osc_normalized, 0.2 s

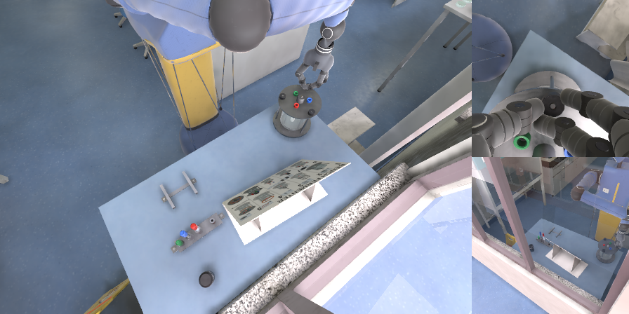R 560 282 193, -1 0 -100, 86 51 -1, 2, tips 0 -19 176, 15 20 178, -15 -8 170. Base. Camera 962 -373 922, -35 24 -90, 55 83 0

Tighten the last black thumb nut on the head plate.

[0.000, 0.000, 0.000, 0.004, -0.001, 0.019, 0.99, 0.000, -0.118, 0.049, 0.000, 0.107, 0.041, 0.000, 0.012, 0.004, 0.000, 0.000, 0.000]
